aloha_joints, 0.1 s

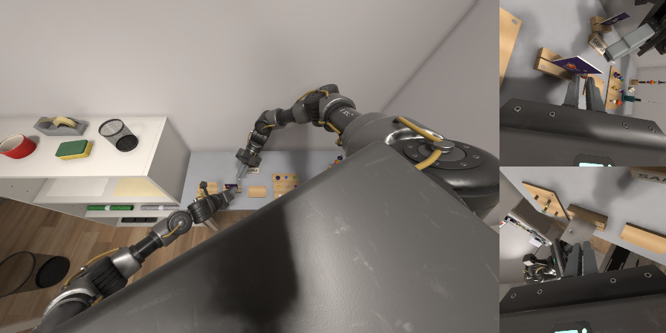R joints 62 34 -108 70 -39 42 -36, 440 -170 86, -34 73 -59, -39 -68 -62, 5. L joints 30 15 -83 87 -10 -24 -88, 401 -116 56, 28 -75 -59, -37 -66 66, 12. Torso joints 910. Base. Head -30 60. Camera 108 -33 789, 43 -25 -87, -50 -87 0
[0.523, 0.255, -1.448, 1.524, -0.175, -0.416, -1.544, 0.11, 1.089, 0.588, -1.882, 1.218, -0.687, 0.734, -0.621, 0.04, 0.910, 0.000, 0.000, 0.000, -0.523, 1.046]

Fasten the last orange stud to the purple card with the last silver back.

[0.525, 0.251, -1.447, 1.522, -0.177, -0.417, -1.542, 0.00, 1.089, 0.588, -1.882, 1.218, -0.687, 0.734, -0.621, 0.00, 0.910, 0.000, 0.000, 0.000, -0.523, 1.046]
